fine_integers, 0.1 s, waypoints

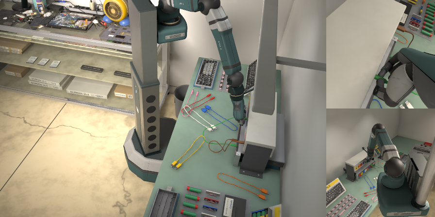R 245 -609 149, 52 12 -85, -55 -72 -43, 0, tips 16 37 106, 19 55 108, 7 45 62. Base. Camera -494 -1497 1255, 24 68 -69, 95 -32 0
24478,-60914,14926,-25742,9886,-6579,0,1551,3697,10597,1865,5475,10840,654,4456,6250,0,0,0

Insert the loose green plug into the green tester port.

24806,-61200,15085,-25832,9840,-6608,3,1950,5505,9500,2264,3679,9645,651,4459,6240,9,0,4
